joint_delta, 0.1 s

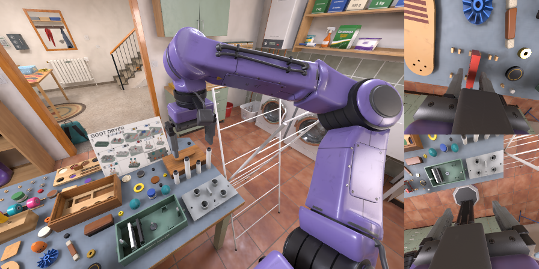R joints 151 44 66 105 -1 -125 100, 389 -169 494, 0 0 -100, 0 -100 0, 94. L joints 131 46 4 106 -55 -41 38, 436 389 64, 0 0 -100, 2 -100 0, 40. Torso joints 813. Base. Camera 125 -44 744, 69 -41 -59, -50 -86 0

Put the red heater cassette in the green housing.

R500501500501500500500500 L461492509487484530503500 B500500500
